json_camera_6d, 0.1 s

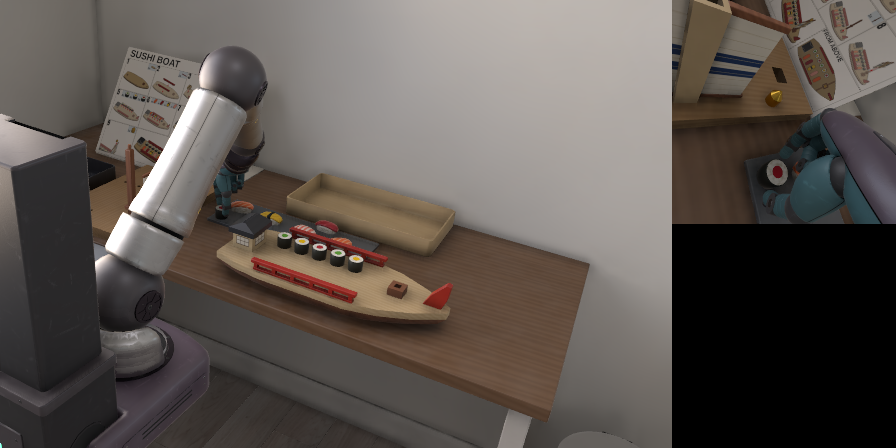R -260 -43 1518, -10 88 46, -38 -46 80, 24, tips 14 20 125, 15 73 125, 6 43 74, -10 40 66, -21 39 59. Base. Camera 721, 10 -88 -46
{"arm": {"position": [-0.260, -0.043, 1.518], "rotation": [-0.919, 0.093, -0.383, -0.381, -0.460, 0.802], "gripper": 0.024, "thumb": [0.014, 0.020, 0.125], "index": [0.015, 0.073, 0.125], "middle": [0.006, 0.043, 0.074], "ring": [-0.010, 0.040, 0.066], "little": [-0.021, 0.039, 0.059]}, "base": [0.000, 0.000, 0.000]}

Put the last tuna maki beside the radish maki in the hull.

{"arm": {"position": [-0.261, -0.036, 1.521], "rotation": [-0.919, 0.094, -0.382, -0.381, -0.461, 0.802], "gripper": 0.024, "thumb": [0.015, 0.020, 0.125], "index": [0.015, 0.073, 0.125], "middle": [0.006, 0.043, 0.074], "ring": [-0.010, 0.040, 0.066], "little": [-0.021, 0.039, 0.059]}, "base": [0.000, 0.000, 0.000]}
